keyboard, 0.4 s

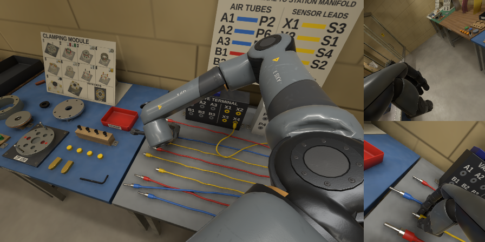R -62 597 426, -8 100 4, 35 -1 94, 7, tips 16 34 123, 24 56 125, 6 58 124, -13 40 61. L -542 103 -218, -1 100 0, 99 1 -14, 22, tips 16 -28 124, 25 -66 124, 6 -66 124, -13 -40 66. Base. Head -35 48. Camera 613, 0 74 67, 100 0 0

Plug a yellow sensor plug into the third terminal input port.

R> r24 w1 x7 thumb -1 -7 5 index 0 4 2 middle 0 3 2 ring 0 1 -1
